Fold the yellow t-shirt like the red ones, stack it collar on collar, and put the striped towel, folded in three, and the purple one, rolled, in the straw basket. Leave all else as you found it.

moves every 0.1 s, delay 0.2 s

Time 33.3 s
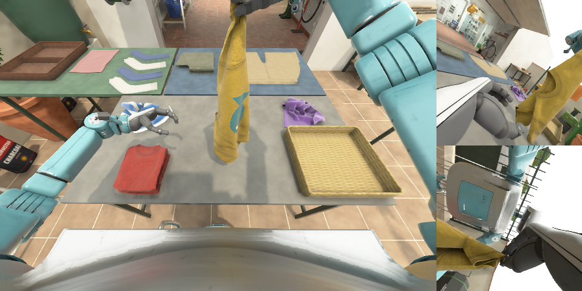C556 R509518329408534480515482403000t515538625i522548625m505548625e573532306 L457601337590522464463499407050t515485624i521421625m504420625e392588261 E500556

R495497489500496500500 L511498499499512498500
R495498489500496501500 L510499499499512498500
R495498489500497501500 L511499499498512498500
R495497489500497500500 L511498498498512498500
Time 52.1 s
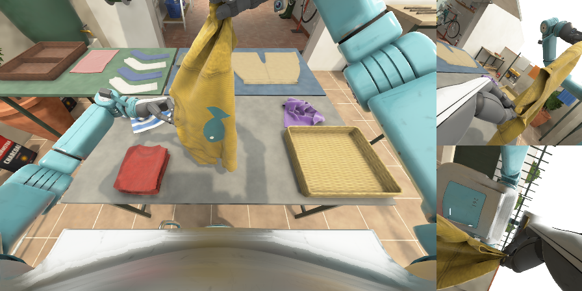C556 R502514311413534464532483407000t515538625i522548625m505548625e571536306 L468584326571517431430500428000t513456624i522452625m504456624e398584274 E500556

R501500501500501500500 L500499501501500500500
R502500502500502499500 L500498501
R503500503499503499500 L500497502502499501500
R504501504498505498500 L500495503503498501500
R506502506498507497500 L500494504503498502500
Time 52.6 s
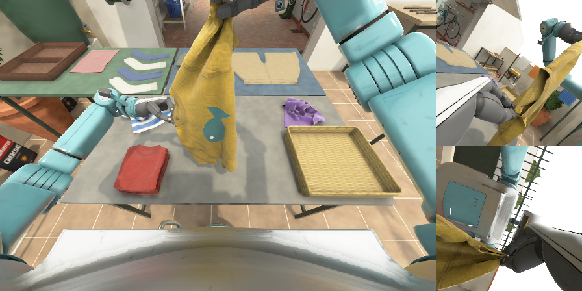C556 R502514312413534466530482406000t515538625i522548625m505548625e571536306 L468584326571518431430500428000t513456624i522452625m504456624e398584274 E500556

R508502509498508497500 L501493504504497502500
R509502510497510497500e511507498 L501490505505497502500
R510502511497512496500e512510497 L501489506506496503500
R511502513496513495500 L501488507507496504500
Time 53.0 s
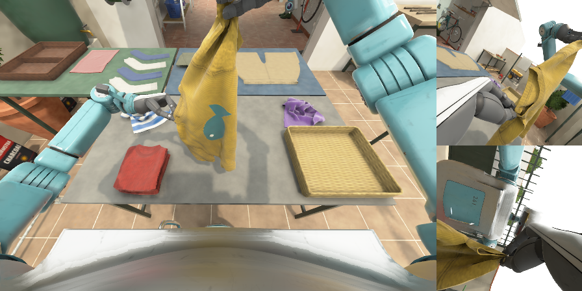C556 R504515315411536473521479404000t515538625i522548625m505548625e575537305 L468582328572523435433502426000t513456624i522452625m504456624e397582274 E500556

R512502514496514495500 L501487507507496503500
R512503514496515495500 L501486508507496503500
R512503514496515495500 L501487508507495504500
R512503514496515495500 L501487507508495504500
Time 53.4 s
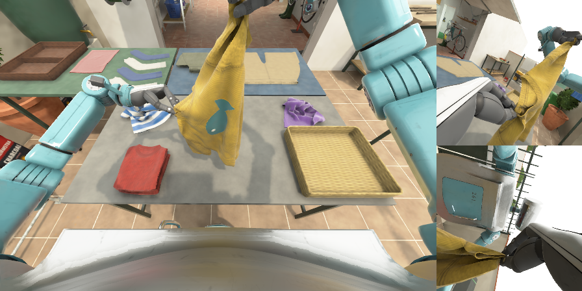C556 R509516322410542490498472404000t515538625i522548625m505548625e584540303 L469577332575533442437507422000t513456624i522452625m504456624e395579275 E500556

R512503514496515494500 L500487507508495503500
R512503514496515494500 L500487507507496503500
R511503514496514495500 L501487507507496504500
R511503514496514495500 L502487507507495504500
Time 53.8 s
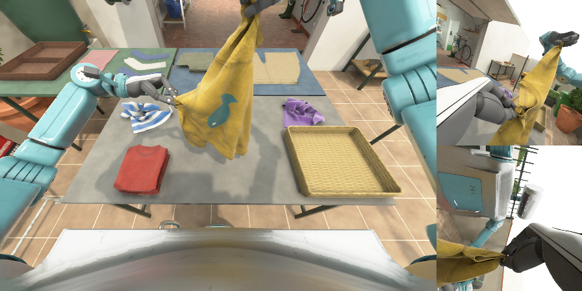C556 R514518328413548505477468408000t515538625i522548625m505548625e589540301 L469572335576542451442512419000t513455623i522452625m504456624e393577275 E500556

R511502514496515495500e517494492 L501487507507495503500
R511502514496515495500 L501487508507496503500
R511503514496515495500 L501487508507496504500
R511504515496515496500 L502487508508495504500
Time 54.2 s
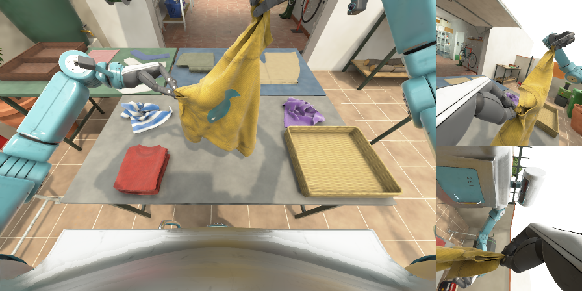C556 R519519334419556520456466417000t515538625i522548625m505548625e596538298 L470567338577551461446517417000t513455623i522451625m504456624e392574276 E500556

R511505516495514496500 L502487509508495504500
R511506516494514497500 L503487511508495504500
R511508517494514499500 L504487512508494504500
R512510518493514500500 L505487513508494504500
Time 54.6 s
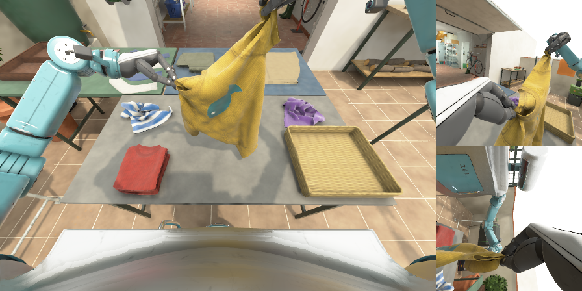C556 R524521341429562532437464431000t515538625i522548625m505548625e601537295 L470561342576559472451523416000t513455623i522451625m504456624e391571278 E500556

R512511518493514501500 L505487514509494504500
R511512519493513502500e509504493 L505488516509494504500
R511514519492513503500e509504493 L506488518509493505500
R512515520492513504500 L507488519509493505500t507467481
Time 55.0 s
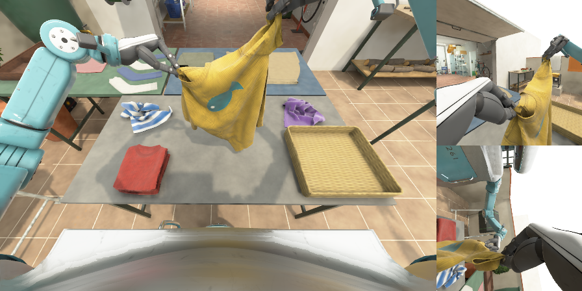C556 R529525349436566540425458449000t515538625i522548625m505548625e605538292 L472556348574566486456531415000t513454623i522451625m504456624e392567281 E500556

R512515520492513504500 L507488519510493505500
R512515520492513504500 L507488519510493504500
R511515520492513505500 L507488518510493504500
R511515521492514505500 L507488518510493505500
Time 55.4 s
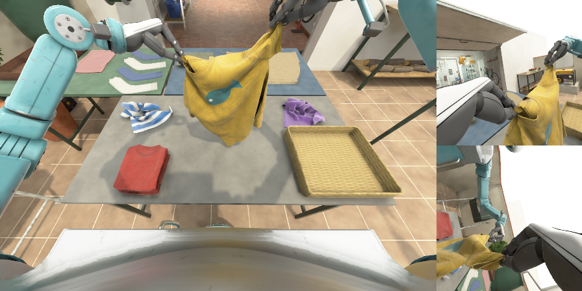C556 R534531357441568543419449469000t515538625i522548625m505548625e608541290 L475551357569572503462539416000t513454623i522451625m504456624e395564286 E500556

R512515521492514504500 L507488519509493505500
R511515520492513504500 L508488519509493505500
R511516520492513505500 L508489519510493504500
R511515520492513505500 L507489518510493504500
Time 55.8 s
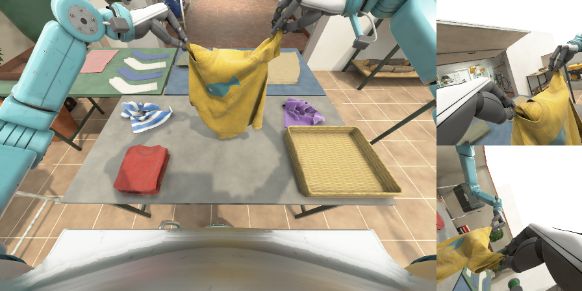C556 R539538366445570546419442492000t515538625i522548625m505548625e609544288 L477546366563575519467548419000t514454623i522450625m504456624e399561290 E500556

R512514521492513504500 L507489518510493505500
R511515521491513504500e500499500 L508488519510493505500e512491510
R511515520492513505500 L508489519509493505500
R511514519493513504500 L507489518509493504500
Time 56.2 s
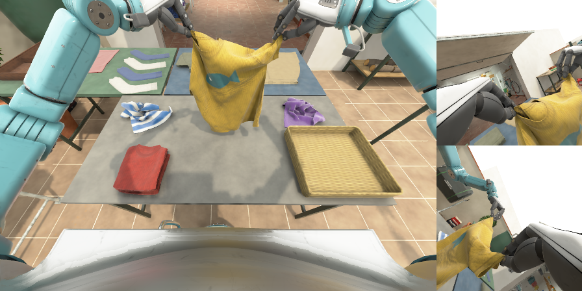C556 R544544375449572547424437514000t515538625i522548625m505548625e610547288 L480542374555575536472558423000t514453623i522450626m504456624e404559294 E500556

R510513517493512504500 L507490516508494504500
R508511516494510503500 L506492514507495503500
R507510513494508503500 L504493512506495503500
R506508511496507502500 L504494509505496502500
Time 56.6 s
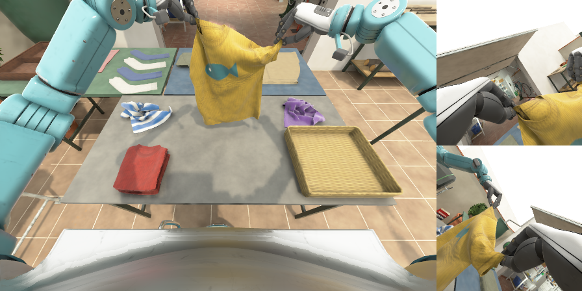C556 R549551383453574548433435535000t515538625i522548625m505548625e609547288 L483537382546573550475565429000t514453623i522450626m504456624e410556298 E500556

R505505508497506502500 L503495508505497502500
R503504506498504501500 L503497505
R502503504498503500500 L501498503502499501500
L500499502
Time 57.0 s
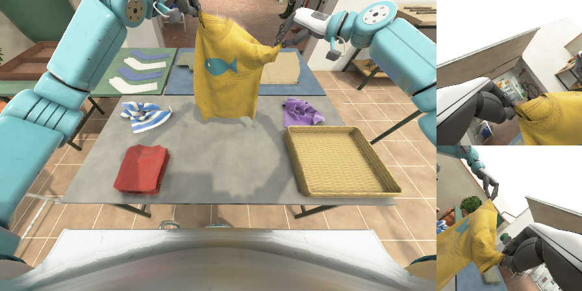C556 R551554388455576547439435546000t515538625i522548625m505548625e608547289 L485534387541570559477570432000t514453623i523450626m504456624e414555300 E500556

hold
hold
hold
hold
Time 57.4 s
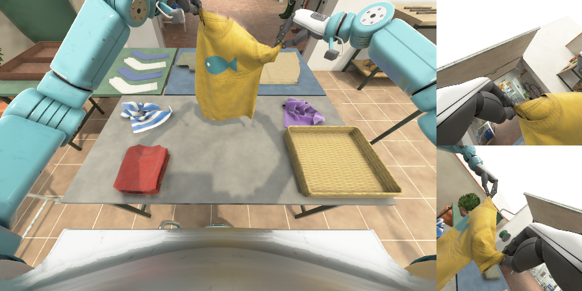C556 R552555389456577547440436549000t515538625i522548625m505548625e608547289 L485534388539570560476571433000t514453623i523450626m504456624e415555300 E500556

hold
hold
hold
hold
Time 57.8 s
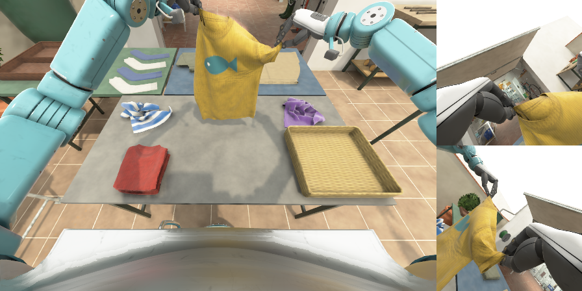C556 R552555389456577547440436549000t515538625i522548625m505548625e608547289 L485534388539570560476571433000t514453623i523450626m504456624e415555300 E500556

hold
hold
hold
hold
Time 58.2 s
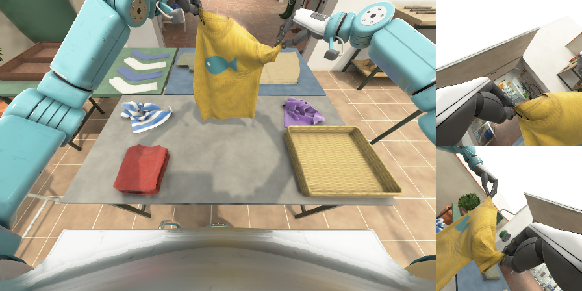C556 R552555389456577547440436549000t515538625i522548625m505548625e608547289 L485534388539570560476571433000t514453623i523450626m504456624e415555300 E500556

hold
hold
hold
hold
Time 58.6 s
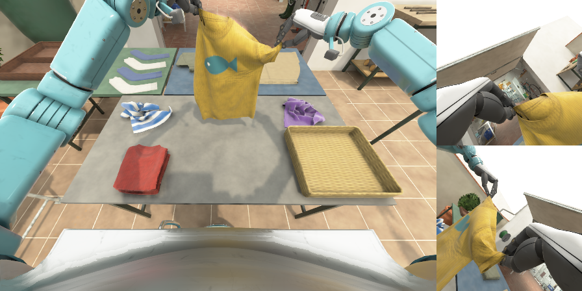C556 R552555389456577547440436549000t515538625i522549625m505548625e608547289 L485534388539570560476571433000t514452622i523449626m504456624e415555300 E500556

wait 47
Lt506471482
hold
hold
hold
hold
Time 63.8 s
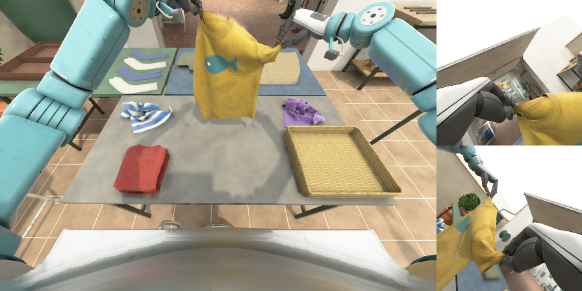C556 R552555389456577547440436549000t515538625i522549625m505548625e608547289 L485534388539570560476571433000t514450622i523449626m504456624e415555300 E500556

hold
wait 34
R500502502500501501500 L500502502
R500504504501502501500 L500504504501500500500
R500508508502505501500 L500508508502500499500
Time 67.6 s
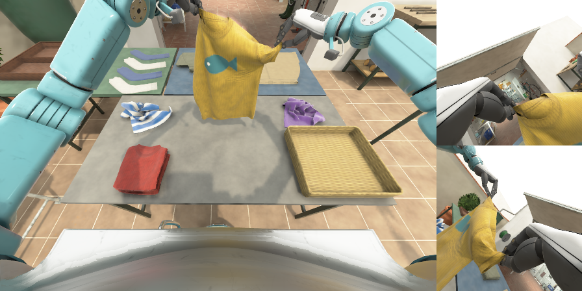C556 R552555389456577547441436549000t515538625i522549625m505548625e608547289 L485534388539570560476571433000t514450622i523448626m504456624e415555300 E500556

R500512511502507502500 L499512513503500499500
R500517515503510503500 L499516517504500499500
R501520519504512503500 L500520521504500498500
R500524522504514503500 L500523524505500498500
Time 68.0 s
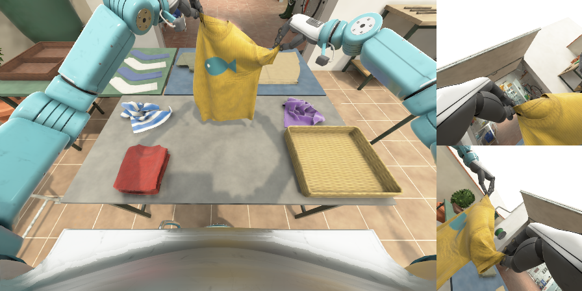C556 R552559393458574553446433552000t515538625i522549625m505548625e607549290 L485538393540567562477573436000t514450622i523448626m504456624e416557300 E500556

R500525523505515503500 L499525525506500498500
R500526519504514503500 L499527520505500498500
R501526514503512502500 L499526514503501499500
R501526506501509501500 L499526505501502500500
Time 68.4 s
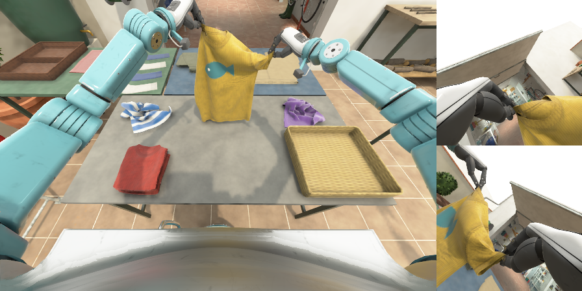C556 R552569403467569565461428557000t515538625i522549625m505548625e603554291 L485548403542561567479578441000t514450622i523449626m504456624e420561300 E500556

R501526499500506500500e500497501 L500527497499502501500
R501526491498503499500e504500498 L500528487497503502500
R501528484496500498500e509498495 L500528479495504502500
R501526480496498497500e512494492 L500528474494504503500
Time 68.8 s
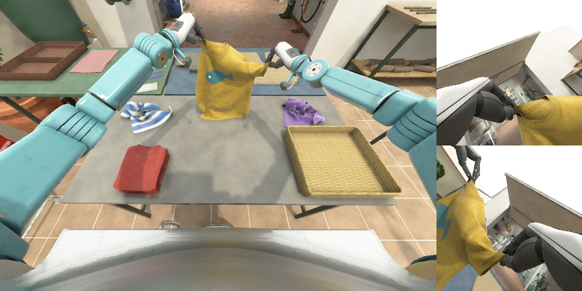C556 R553580404474568569468427560000t515539625i522549625m505548625e602553293 L485559404543561566477578442000t514450622i523449626m504456624e421564299 E500556

R501527477495497497500 L500528471493504503500
R501527476494497497500 L501528470493505503500
R501527476494497497500 L501529470492505503500
R500527476494497496500 L500528470493505504500
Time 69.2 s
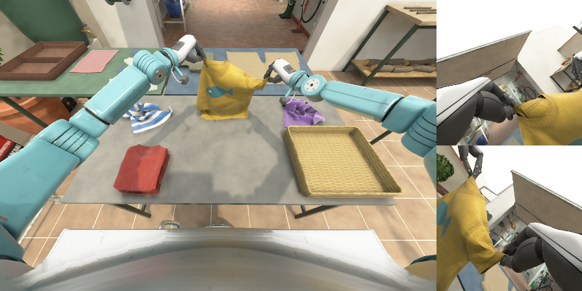C556 R553592396475573564464432564000t515539624i522549625m505548625e606552290 L485571392544569558470572437000t514450622i523449626m504456624e414570294 E500556

R501527476494497496500 L500528470493505504500
R500527476495496497500 L501529470493505503500
R501527476495496497500 L501529471492505503500e485501489
R501527476494497497500 L501528471492505504500
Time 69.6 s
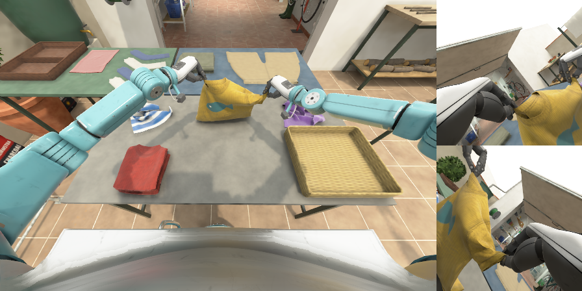C556 R553603385476579556458439567000t515539624i522549625m505548625e610551287 L485584379544576547462564433000t514447621i523449626m504455624e407574288 E500556

R501526477494497497500 L500528471493505504500
R500526476494496497500 L500528470493506504500
R500525476495496496500 L500527470493506504500t506475484
R501523476495496496500 L501528469494506505500
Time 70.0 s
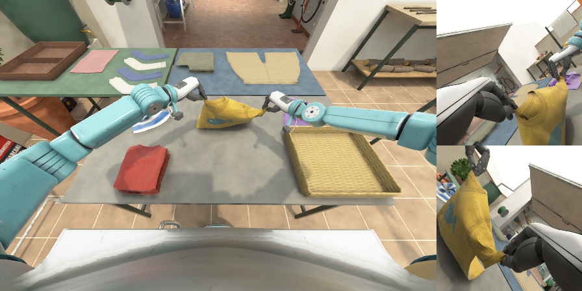C556 R554617373477585548451448570000t515539624i522549625m505548625e613554283 L485598365543584534453553430000t514447621i523449626m504456624e400576282 E500556

R501521476495496497500 L501527469494507505500
R500520475495496497500 L501527469494508505500
R500520476496495496500 L501526469494508506500
R500519476496495496500 L501527469494508506500
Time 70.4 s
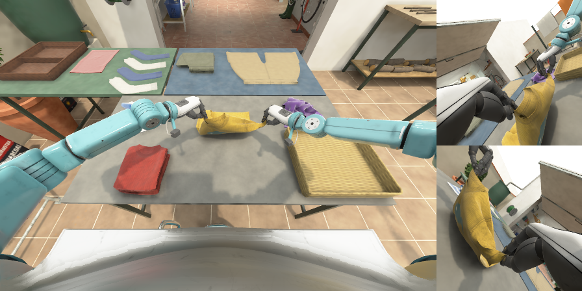C556 R554625364479589541445454570000t515539624i522549625m505548625e615554281 L485608353540589524444544430000t514447621i523449626m504455624e397576279 E500556

R501519475496495496500 L502526469494509506500
R501518476496495496500 L501526469494509506500
R501519476495495496500 L501526469494509506500
R500519475495495497500 L501527469494508506500
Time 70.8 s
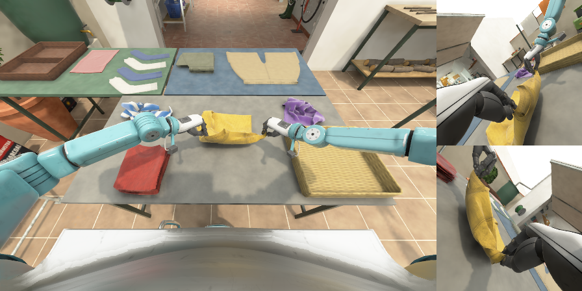C556 R554633353481592535438462568000t515539624i522549625m505548625e617555279 L486620339534593512432533434000t514447620i523449626m504455624e394576277 E500556

R500519475496496497500 L501527468494508506500
R501518474496495496500 L502526467494509506500
R501516474496495496500 L501525468495509506500e500500501
R501515473496495496500 L501524467495509506500
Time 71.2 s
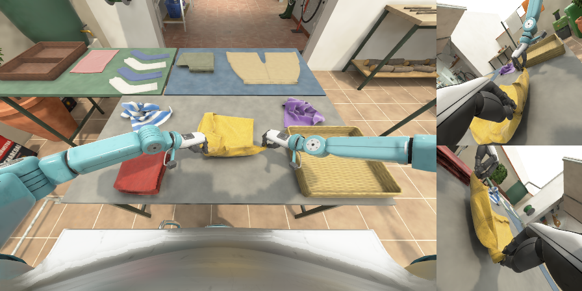C556 R554642342484595528431469566000t515539624i522549625m505548625e618556277 L486631325527596501422522441000t514447620i523449626m504455624e393577275 E500556

R501514472496495496500 L501523466495509506500
R501512470496495496500 L502522464496510505500
R501510469496495496500 L502520465497511505500
R501509470497495496500 L502518467497510505500
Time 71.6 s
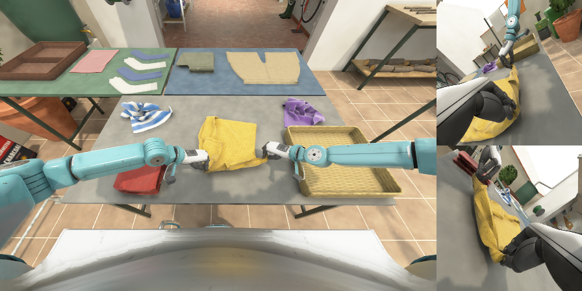C556 R555648330488597522425477562000t515539624i522549625m505548625e619554276 L486641310518598491414511451000t514447620i523449626m504455624e393578274 E500556

R501507473497495496500 L502516470497509505500
R501506478497496497500e503498497 L501513475498507504500
R501504483498497498500 L501510480499506503500
R501503487 L500507486499504502500
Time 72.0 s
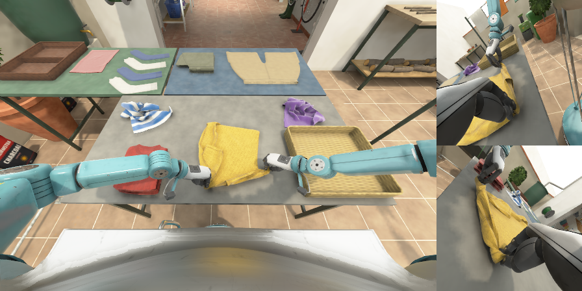C556 R555651318492598517420484557000t515539624i522549625m505548625e619552277 L486649297509599485407503463000t514447620i523449626m504455624e394580273 E500556

R500502492499499499500 L500504491499503501500
Re501501498 L500502496
L500501499
hold
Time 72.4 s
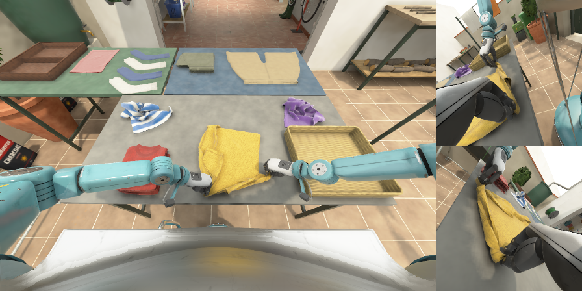C556 R556652313493599515418486556000t515539624i522549625m505548625e620552276 L486651291506599484405501468000t514447620i523449626m504455624e395582273 E500556

hold
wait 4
Rt505533483i496478488m500490494 Lt505480488i495524488m501507495
Rt502513493i498496497m500505498 Lt503501499i497507496m500493500
Rt500489500i500519502m498523502 Lt502524504i499487500m499481502
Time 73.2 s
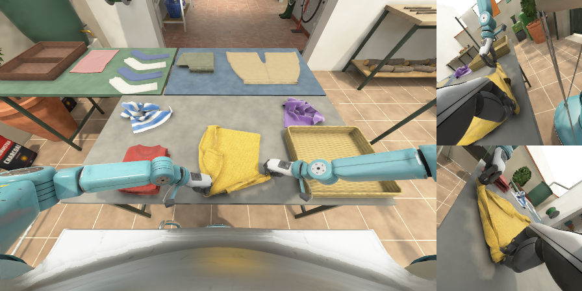C556 R556652313493599515418486556000t515539624i522549625m505548625e620552275 L486652291506599484405501468000t514447620i523449626m504455624e395582273 E500556

Rt500480500i500524500m497523500 Lt502533505i499477500m499471503
Rt501476501i499525499m498521500 Lt502539505i498476499m499479502
Rt500485501i499514499 Lt502534503i498480498m501484500
Rt500495500i499505500m500504500 Lt500511500i499494499m501494499
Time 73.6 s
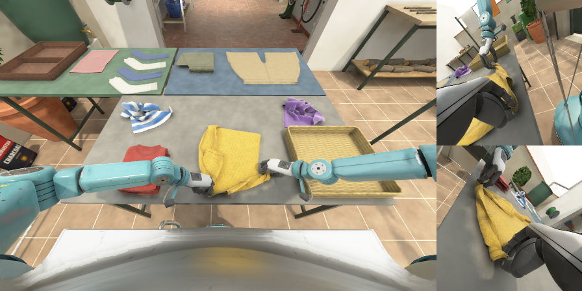C556 R556652313493599515418486556024t515528624i522566626m504568626e620552275 L486652291506599484405500468015t515465623i522435626m503436626e395582273 E500556

Lt499500500
Ri500499500 Li500503501m501497500
hold
hold
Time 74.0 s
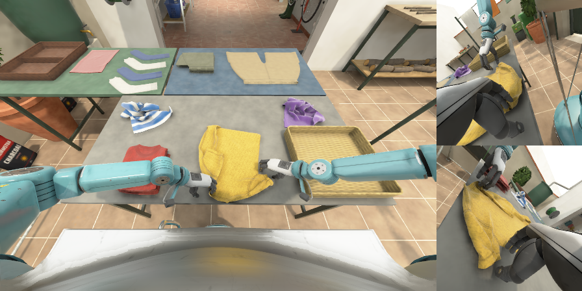C556 R556652313493599515418486556041t515519624i521575626m504575625e620552275 L486652291506599484405500468043t515483624i521424625m504426625e395582273 E500556

Li500502500
hold
Li500502500
Lm500499501
hold
R501496500 L499497500
R502492500 L497492500
R504485499 L494486500
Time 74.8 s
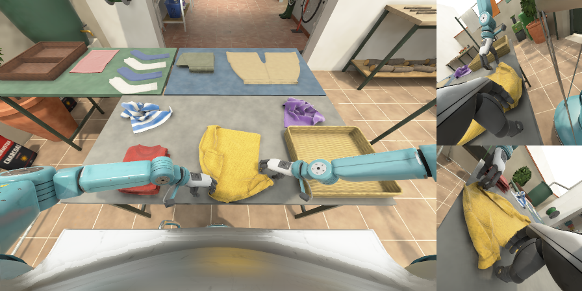C556 R556652313493599515418486556041t515519624i521575625m504574626e620552275 L486652291506599484405500468041t515481624i521426625m504425626e395582273 E500556

R505479499 L491480501500499501500i500499500
R506474499499501500500 L486476503500498501500m500501500
R506473499498503499500 L482474506501497501500
R505476499497504499500 L478475508502496501500
